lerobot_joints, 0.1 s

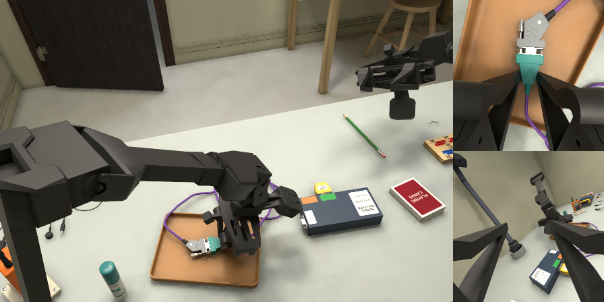R joints 22 34 88 91 109 83, 373 -135 222, -61 77 18, 68 63 -39, 56. L joints 62 14 116 -13 63 -22, 248 206 20, 8 26 -96, 100 -2 8, 20. Camera -162 262 650, 71 -13 -69, -22 -97 -5
{"right_j1.pos": 22.1, "right_j2.pos": 34.1, "right_j3.pos": 87.8, "right_j4.pos": 90.8, "right_j5.pos": 109.3, "right_j6.pos": 83.1, "right_grip.pos": 85, "left_j1.pos": 61.6, "left_j2.pos": 13.7, "left_j3.pos": 115.5, "left_j4.pos": -12.8, "left_j5.pos": 62.7, "left_j6.pos": -21.9, "left_grip.pos": 31}

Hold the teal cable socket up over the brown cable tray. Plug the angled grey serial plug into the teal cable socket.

{"right_j1.pos": 22.1, "right_j2.pos": 34.1, "right_j3.pos": 87.8, "right_j4.pos": 90.8, "right_j5.pos": 109.3, "right_j6.pos": 83.1, "right_grip.pos": 85, "left_j1.pos": 61.6, "left_j2.pos": 13.7, "left_j3.pos": 115.5, "left_j4.pos": -12.8, "left_j5.pos": 62.7, "left_j6.pos": -21.9, "left_grip.pos": 16}
